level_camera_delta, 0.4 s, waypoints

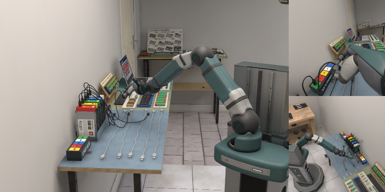R -145 539 1829, -86 51 9, 3 -12 99, 0, tips 17 36 106, 19 50 108, 7 45 62. Base. Camera 681, -1 29 96, 100 2 0

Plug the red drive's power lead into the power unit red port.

R448517503486504531501t502512494i502489492m500500500 B500500500
